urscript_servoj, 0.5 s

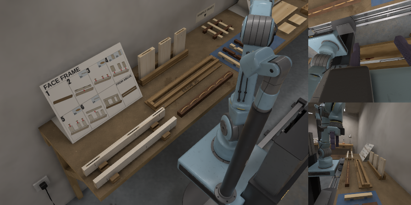R joints 31 9 -31 101 -20 84 -88, 276 -349 292, 0 0 -100, 0 -100 0, 72. Torso joints 465. Base. Camera -238 749 1158, 47 -45 -76, -69 -73 0
servoj([0.5456, 0.1529, -0.5381, 1.7699, -0.3437, 1.4734, -1.5309])
rq_move(0)
set_torso([0.465])
set_base([0.000, 0.000, 0.0000])

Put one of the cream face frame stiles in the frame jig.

servoj([0.5469, 0.1530, -0.5359, 1.7711, -0.3425, 1.4705, -1.5291])
set_torso([0.412])
